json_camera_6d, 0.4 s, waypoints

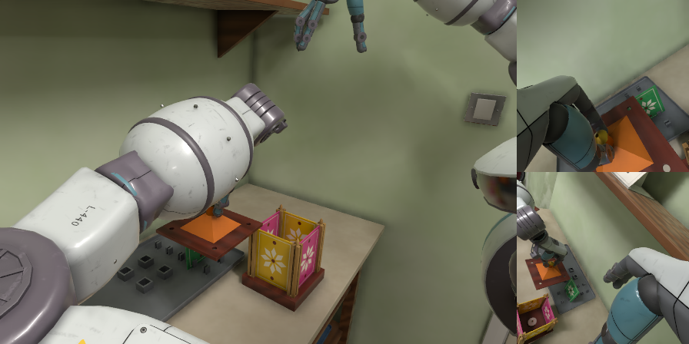R 174 -303 822, -4 93 37, -100 -2 -6, 119, tips 21 -14 152, 30 130 154, 6 130 155. L -104 73 754, -5 93 38, 82 25 -51, 7, tips 22 -38 153, 24 -75 155, 9 -56 78. Base. Camera 1411, 4 -93 -37
{"right": {"position": [0.174, -0.303, 0.822], "rotation": [0.045, 0.367, -0.929, -0.998, -0.022, -0.057], "gripper": 0.119, "thumb": [0.021, -0.014, 0.152], "index": [0.030, 0.130, 0.154], "middle": [0.006, 0.130, 0.155]}, "left": {"position": [-0.104, 0.073, 0.754], "rotation": [0.564, -0.283, 0.776, 0.824, 0.253, -0.507], "gripper": 0.007, "thumb": [0.022, -0.038, 0.153], "index": [0.024, -0.075, 0.155], "middle": [0.009, -0.056, 0.078]}, "base": [0.000, 0.000, 0.000]}

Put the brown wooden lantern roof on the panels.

{"right": {"position": [0.174, -0.303, 0.822], "rotation": [0.045, 0.367, -0.929, -0.998, -0.023, -0.057], "gripper": 0.119, "thumb": [0.021, -0.014, 0.152], "index": [0.030, 0.130, 0.154], "middle": [0.006, 0.130, 0.155]}, "left": {"position": [0.046, 0.070, 0.789], "rotation": [0.614, -0.269, 0.742, 0.788, 0.259, -0.559], "gripper": 0.000, "thumb": [0.023, -0.050, 0.149], "index": [0.026, -0.063, 0.151], "middle": [0.009, -0.056, 0.078]}, "base": [0.000, 0.000, 0.000]}
